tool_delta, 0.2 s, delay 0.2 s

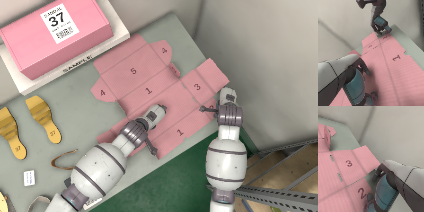R 273 1234 305, -4 100 -7, 39 8 92, 26, tips 24 26 133, 25 91 135, 8 54 93. L -22 1227 239, -9 99 9, -61 1 -79, 39, tips 21 -18 148, 21 -101 150, 9 -55 93. Base. Camera 1245, 0 97 24, 100 0 0

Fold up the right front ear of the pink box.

R501504521501499500501t501499500i500500500m500500499 L498500522502499500502t496502501i500500501m499500500 B500500500
